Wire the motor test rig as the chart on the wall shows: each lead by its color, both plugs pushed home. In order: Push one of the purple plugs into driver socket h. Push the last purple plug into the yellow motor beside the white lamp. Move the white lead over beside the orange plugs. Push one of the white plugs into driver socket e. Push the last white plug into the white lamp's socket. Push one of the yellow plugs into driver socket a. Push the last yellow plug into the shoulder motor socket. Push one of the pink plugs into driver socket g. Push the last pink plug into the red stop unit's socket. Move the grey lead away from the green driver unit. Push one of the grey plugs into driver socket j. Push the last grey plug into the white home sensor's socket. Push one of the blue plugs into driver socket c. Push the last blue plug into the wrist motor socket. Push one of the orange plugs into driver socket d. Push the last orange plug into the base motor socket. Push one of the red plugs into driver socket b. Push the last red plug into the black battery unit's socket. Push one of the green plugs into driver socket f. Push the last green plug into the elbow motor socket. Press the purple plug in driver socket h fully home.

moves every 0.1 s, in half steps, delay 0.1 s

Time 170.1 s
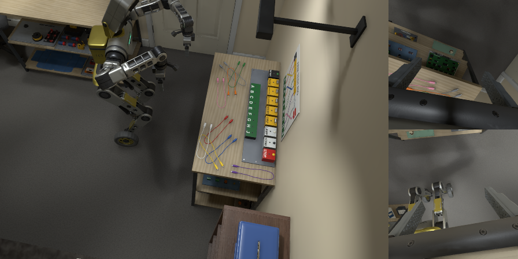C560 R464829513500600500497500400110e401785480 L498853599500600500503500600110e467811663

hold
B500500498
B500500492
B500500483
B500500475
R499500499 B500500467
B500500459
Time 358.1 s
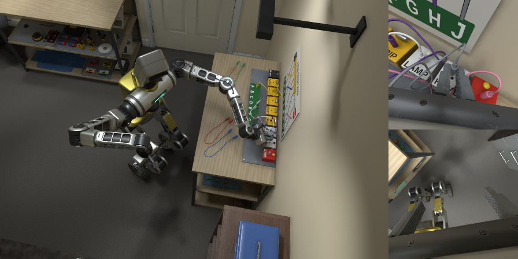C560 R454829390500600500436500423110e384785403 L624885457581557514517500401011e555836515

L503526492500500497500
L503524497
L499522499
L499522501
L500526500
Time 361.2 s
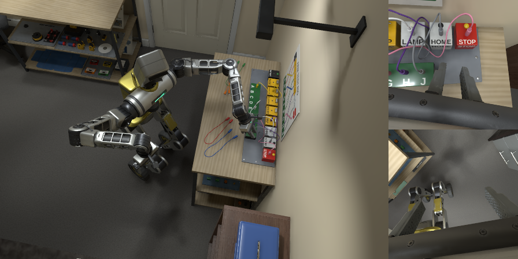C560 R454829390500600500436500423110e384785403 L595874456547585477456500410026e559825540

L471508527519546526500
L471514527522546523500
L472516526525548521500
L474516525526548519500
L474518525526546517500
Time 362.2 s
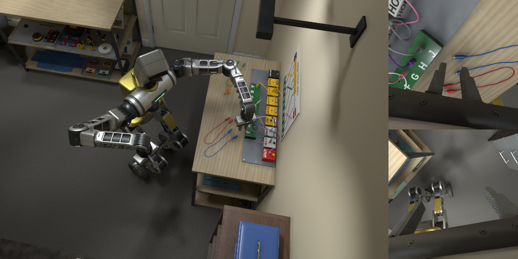C560 R454829390500600500436500423110e384785403 L580881470500600502403500476026e559825537

L475516523532546503500
L474516522531548498500
L474516522530548494500
L475516520531546493500
L475516520530546491500
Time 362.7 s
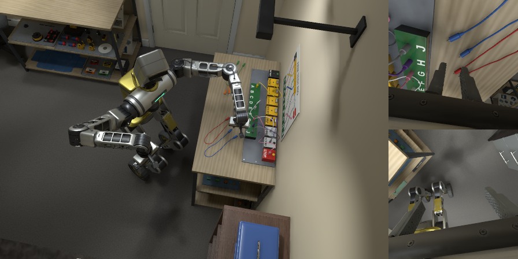C560 R454829390500600500436500423110e384785403 L573886476507595530402500520026e558825530

L475518518527546488500
L480524513527546485500e493486471
L484536509526544484500e489484459
L490546507523540484500
L494542505516530488500
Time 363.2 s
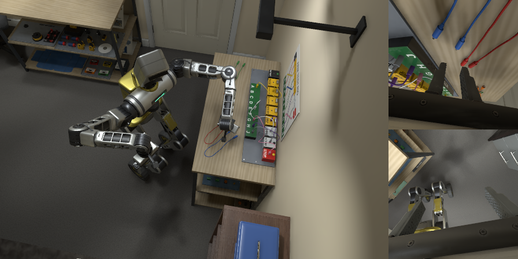C560 R454829390500600500436500423110e384785403 L568891480531584545417500556026e557823522

hold
L500504500
hold
hold
hold
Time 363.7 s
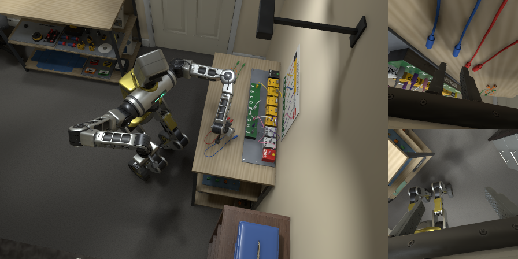C560 R454829390500600500436500423110e384785403 L567897480544577547428500569026e556824519

hold
L501502501
hold
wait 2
L500524503
L498546504
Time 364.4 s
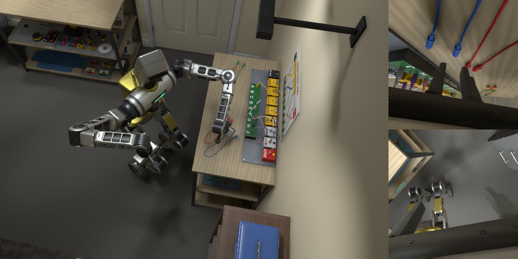C560 R454829390500600500436500423110e384785403 L567898481544577546428500569026e556825519

L498550504
L499538501
L500522500
hold
hold
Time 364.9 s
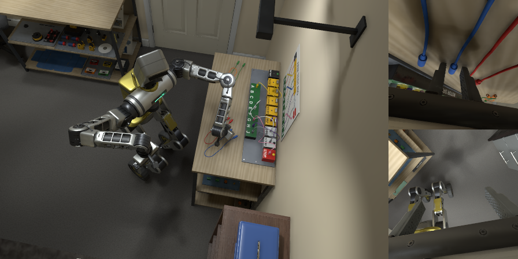C560 R454829390500600500436500423110e384785403 L567908481544577547427500569026e556830517

hold
L500500500500500500474
hold
hold
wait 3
L501464504493490507500
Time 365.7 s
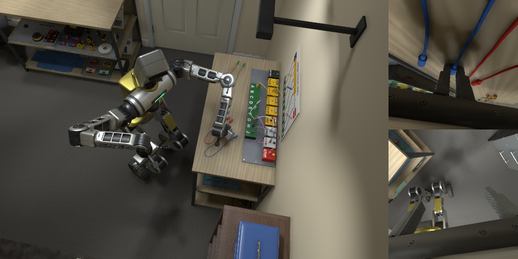C560 R454829390500600500436500423110e384785403 L567908481544577547427500569011e556830517

L507432510484480512500
L514422517477470516500
L517432528472464520500
L526442536470460520500
L532450544468460519500
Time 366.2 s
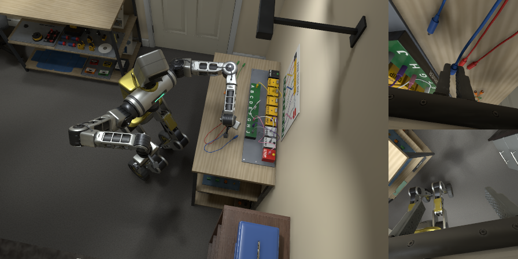C560 R454829390500600500436500423110e384785403 L570892486523589539413501550011e558823531

L536458548465462516500
L541464552464462511500
L540472555464462509500
L542476557463462507500
L543480558463462504500
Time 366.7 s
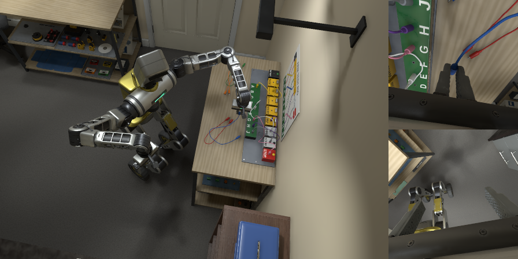C560 R454829390500600500436500423110e384785403 L580882500502599511401500516011e556822559

L545482557463460501500
L546486558463460499500
L547488560463462496500
L546490558463462493500
L546490558464462490500
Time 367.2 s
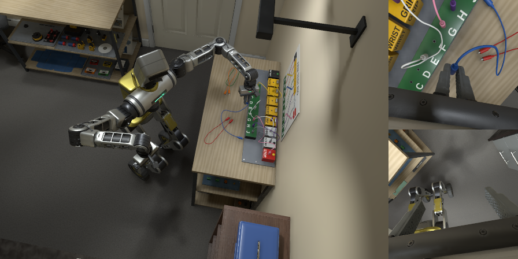C560 R454829390500600500436500423110e384785403 L592877515505597478402500480011e546827583

L546494558465462489500
L547498557465462486500
L547502557465462483500
L546508558468462480500
Re500500500 L546518555470460479500e448520538
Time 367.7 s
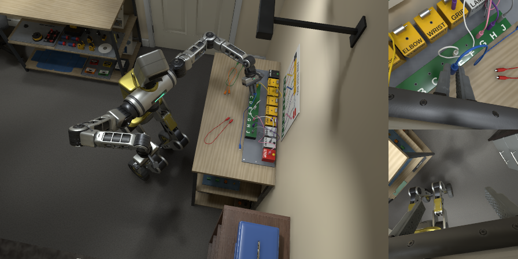C560 R454829390500600500436500423110e384785403 L604877531529583453415500447011e532831598

L543530550471462478500
L534546537475466476500
L522556526482472481500
L508538512489484488500
L501514504
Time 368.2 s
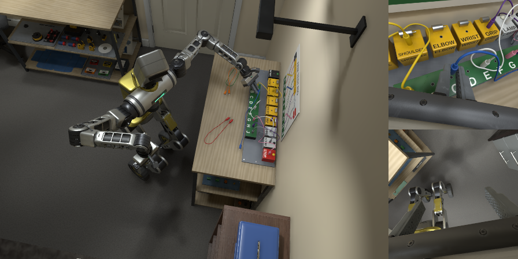C560 R454829390500600500436500423110e384785403 L613887541558565451435500424011e522834605

hold
hold
L496512493
L492522488
L493526490
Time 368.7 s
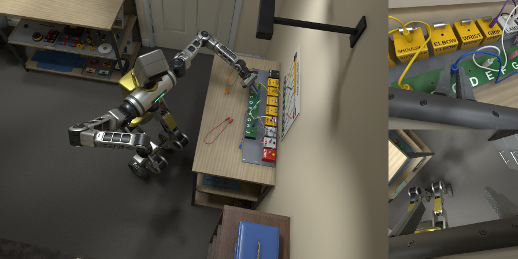C560 R454829390500600500436500423110e384785403 L613889541559564451436500423011e521834605

L497522497499500499500
L500522500
L500524500
L500526500
L500532500
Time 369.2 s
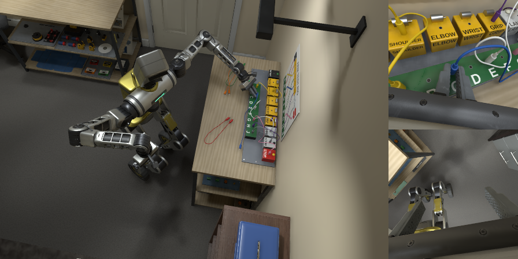C560 R454829390500600500436500423110e384785403 L612895540560562450436500423011e523833604

L500530500
hold
hold
L499508501
L499498501
L500496500
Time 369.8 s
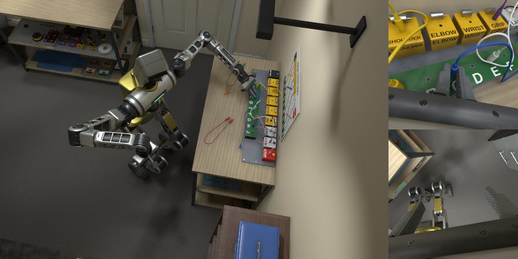C560 R454829390500600500436500423110e384785403 L612896540560562450436500423011e524833604

hold
hold
hold
L499496501500500500514
hold
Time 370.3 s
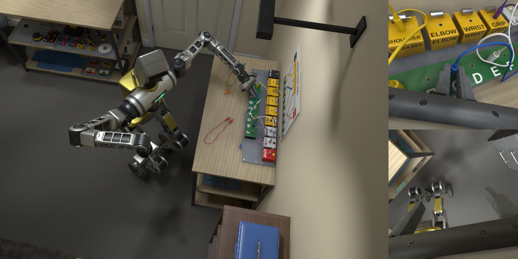C560 R454829390500600500436500423110e384785403 L612896540559563450436500423014e524833604

hold
hold
L490486510
L468458527e445514529
L449442531503494506500e429512536
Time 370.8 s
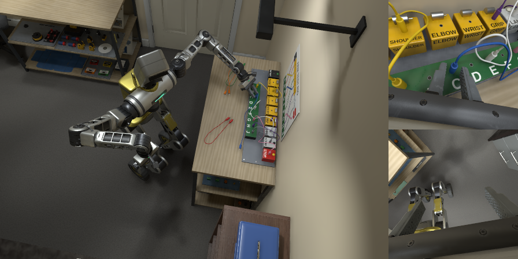C560 R454829390500600500436500423110e384785403 L610894542559564450436500423025e522833605

L443444523508482512500
L443454504513470520500
L444468475515460525500
L447482451515456527500
L450492437513454526500
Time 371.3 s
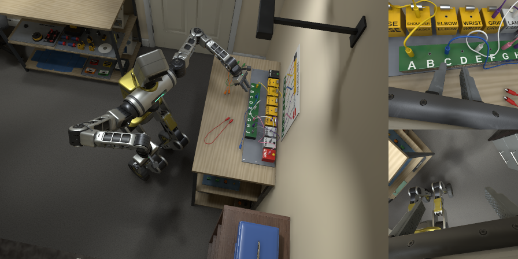C560 R454829390500600500436500423110e384785403 L595881542558576471456499410025e511833610

L453496432510454529500
L459500426509456530500
L465502424506456530500
L469504422502456531500
L472504423499456531500
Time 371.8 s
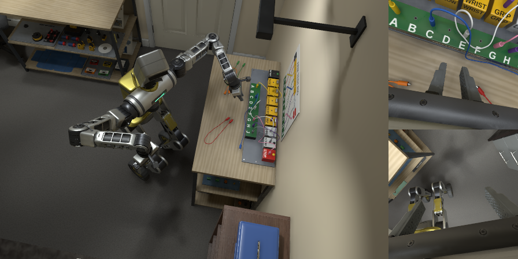C560 R454829390500600500436500423110e384785403 L584881523542591498496500400025e535830595

L475506420499458531500
L477508420496458531500e554484409
L480510417492456529500
L485508416490456528500
L486510417488456528500
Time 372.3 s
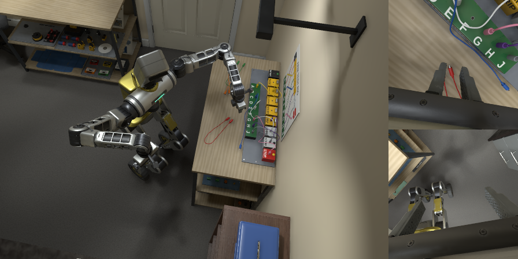C560 R454829390500600500436500423110e384785403 L578883502514599505536500407025e552827571

L489510418485456528500
L492510418482458525500
L496510419481458523500
L499510419479456522500
L504512419478456520500
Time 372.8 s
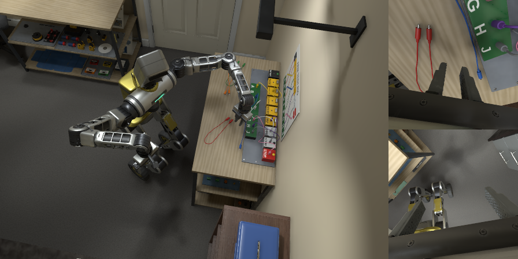C560 R454829390500600500436500423110e384785403 L576885482492599493566500425025e558829554

L510512420475458518500
L514516421474458516500
L517520424473456515500
L515532434473458512500
L513550452474464508500
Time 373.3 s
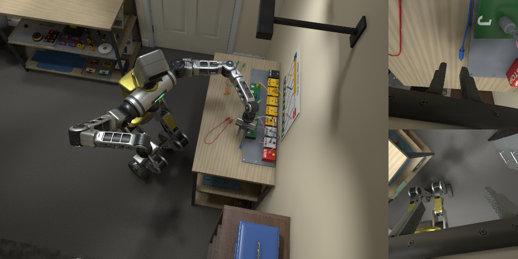C560 R454829390500600500436500423110e384785403 L580890459484592464592501461025e559834545

L510552469481474504500
L506532486490488501500
hold
hold
hold
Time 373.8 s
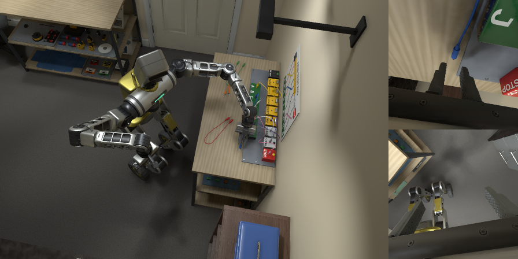C560 R454829390500600500436500423110e384785403 L581898453488587451597500476025e558841545

L499524501500500500492
L497546503
L499550501
L500538500
L500522500
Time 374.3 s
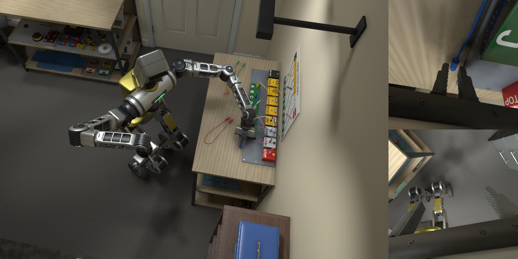C560 R454829390500600500436500423110e384785403 L581906453488586451597500476017e558844544

hold
hold
L497518500
L497524500
L497526500
hold
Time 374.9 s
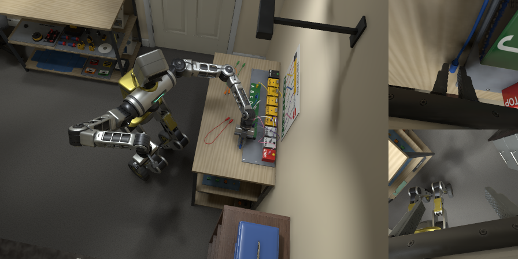C560 R453828390500600500436500423110e384785403 L581906453489586450597499476017e558845544

hold
L497526500504500502483
hold
hold
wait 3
L497484506515506502500e505474482
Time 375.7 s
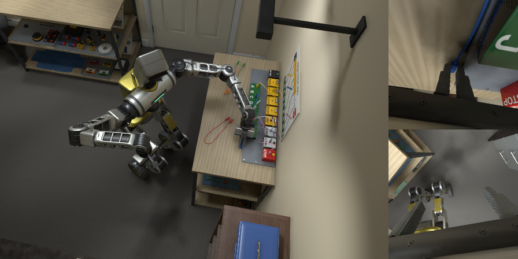C560 R453829390500600500436500423110e384785403 L582906453490586450597498477011e558844544

L504444513528512498500
L520406522537516490500
L532402541546518485500
L546414555550520481500
L557426567550522478500
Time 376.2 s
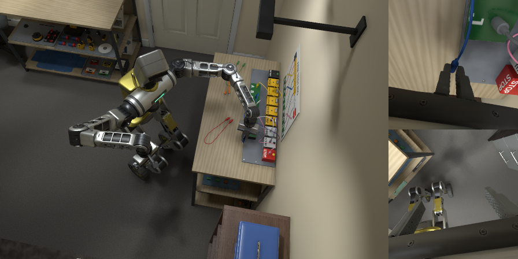C560 R454829390500600500436500423110e384785403 L585891458491596475594500466011e559832537

L565438576549522476500
L571450582548522475500
L575460586548520472500
L577468589546520471500
L579474591545522469500
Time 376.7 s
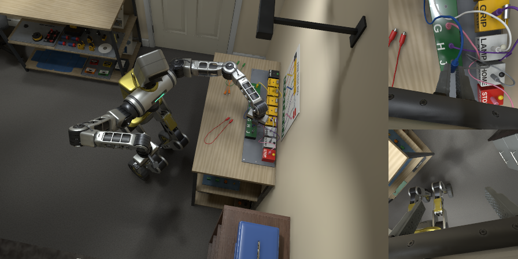C560 R454829390500600500436500423110e384785403 L602876478511598518586500448011e558821530

L579480591545522466500
L580484592544522465500
L579494591541520465500
L575514586540520463500
L567538575537520463500e502516528
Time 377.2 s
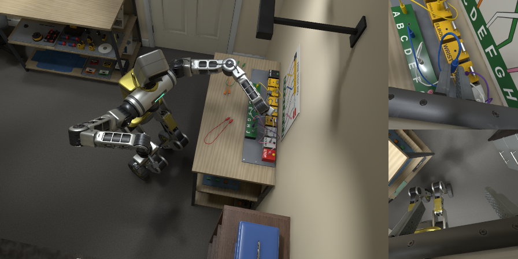C560 R454829390500600500436500423110e384785403 L623871502544576548574500433011e558819535

L548562551528518468500
L526572528518514478500
L510552510509506489500
L501520501
L499502499500500500500
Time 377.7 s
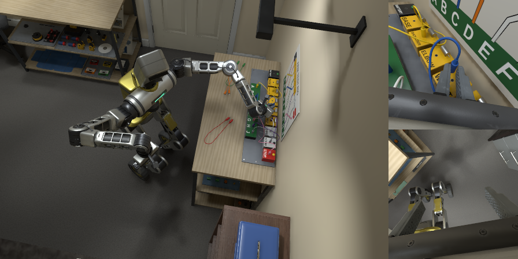C560 R454829390500600500436500423110e384785403 L633885515566550555564500423011e559826537

hold
hold
L502510493
L501520486501500499500
L501526486
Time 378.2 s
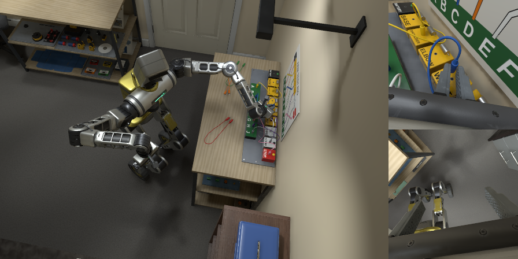C560 R454829390500600500436500423110e384785403 L633886514566550556564500423011e559827536

L502524496
L500522500
L500524500
L500526500
L499532501
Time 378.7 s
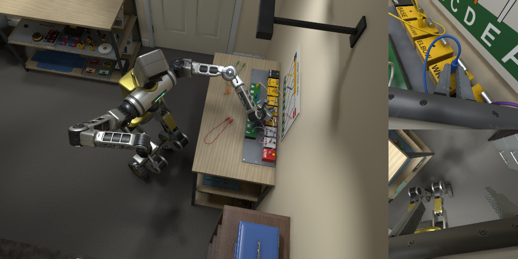C560 R454829390500600500436500423110e384785403 L634891512566550556565500424011e559831533

L499530501
hold
hold
L499508501
L499498501
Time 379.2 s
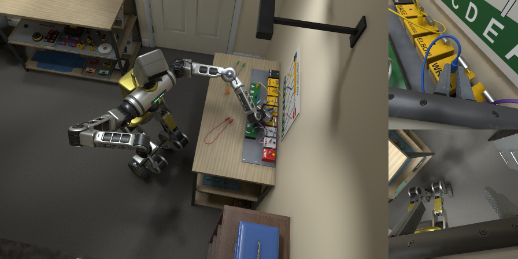C560 R453829390500600500436500423110e384785403 L633893512567548556565499424011e559832532

L499496501
hold
hold
L500496500500500500515
hold
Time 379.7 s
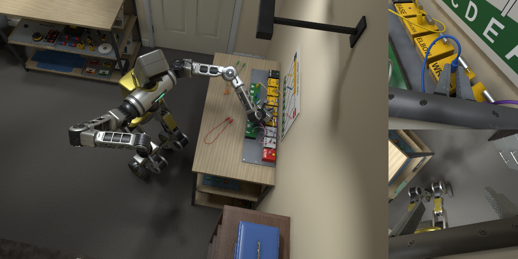C560 R454829390500600500436500423110e384785403 L633893512566550556564500423011e559831533

hold
hold
L492488494
L470464476
L449440457
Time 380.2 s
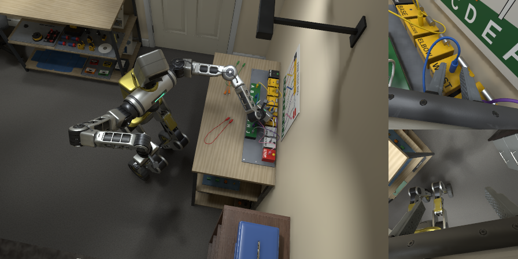C560 R454829390500600500436500423110e384785403 L632891511566550556564500423026e559831533

L434424444496496504500
L428422449490492512500
L426434468479484525500e494448511
L427452495471478533500e496458534
L424468521466476534500
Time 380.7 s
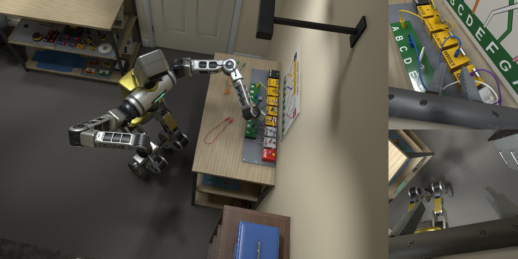C560 R454829390500600500436500423110e384785403 L614873500555564554570500428026e558819534

L425482543463476534500
L427492557462476533500
L434500564461476531500
L441508569459476530500
L446514572458476528500
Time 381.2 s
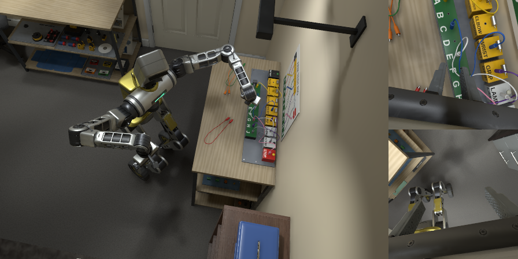C560 R454829390500600500436500423110e384785403 L596870513524591535583499445026e556817557

L455520575458476525500
L462524576457476524500
L466528578455476522500
L466530578455476520500
L466530578456476517500
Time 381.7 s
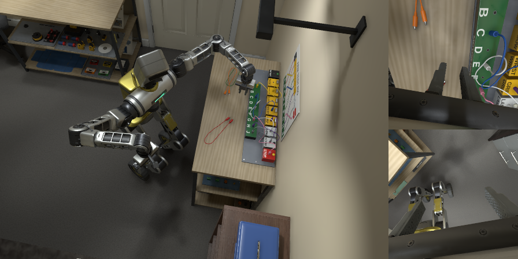C560 R454829390500600500436500423110e384785403 L584875533500600498593500464026e542826588

L463530575454478515500e405546577
L459528574453478514500e399550567
L458534566453478511500e393552556
L460546557453476508500e398550540
L467558544457478507500e414546525
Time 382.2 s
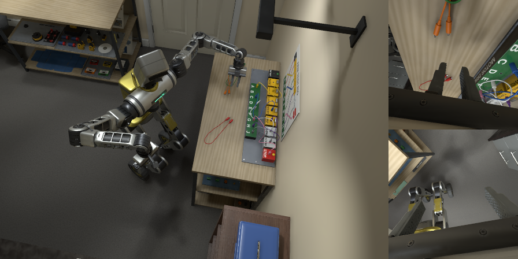C560 R454829390500600500436500423110e384785403 L574884552493589455599500485026e516839607

L479570530466484504500e440538512
L490566515477490502500e467528503
L497538506
L499510501497498500500
hold
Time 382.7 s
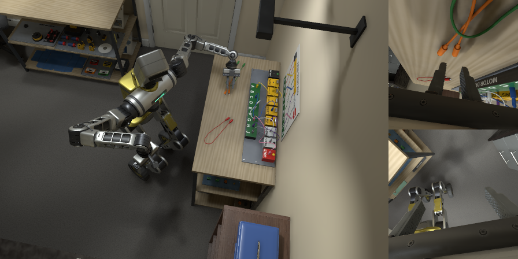C560 R454829390500600500436500423110e384785403 L570898557497577436600500495026e502848611

L500500500
L501510499501500501492
L503532497
L503546497
L501544499e504510496
